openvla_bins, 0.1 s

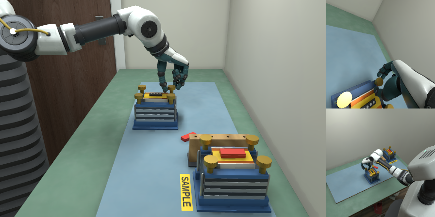R 25 -71 832, 1 92 40, 78 -25 57, 30, tips 15 24 124, 24 69 125, 6 69 125, -10 40 66, -21 39 60. Base. Camera 398, -1 -91 -41

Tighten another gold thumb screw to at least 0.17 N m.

128 128 128 128 99 115 80 128 128 128 128 128 128 128 128 128 128 128 128 128 128 128 128 128 128
